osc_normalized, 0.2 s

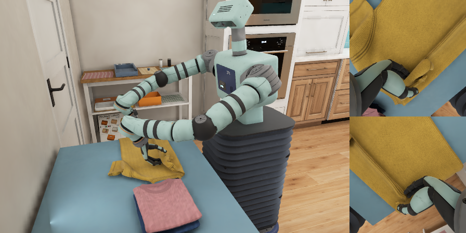R 467 -122 43, -92 -3 -40, 40 1 -92, 28, tips 13 19 104, 18 60 105, 3 60 105. L 459 136 45, -92 1 -39, -39 0 92, 29, tips 13 -19 105, 18 -60 105, 3 -60 105. Base. Camera 633 992 588, -24 -89 -39, -96 27 -2

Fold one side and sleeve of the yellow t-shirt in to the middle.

[0.099, -0.003, 0.017, 0.004, -0.103, -0.001, 0.30, 0.000, 0.000, 0.000, 0.000, 0.000, 0.000, 0.000, 0.000, 0.000, 0.101, -0.001, 0.019, -0.008, -0.110, 0.001, 0.28, 0.000, 0.000, 0.000, 0.000, 0.000, 0.000, 0.000, 0.000, 0.000, 0.000, 0.000, 0.000]
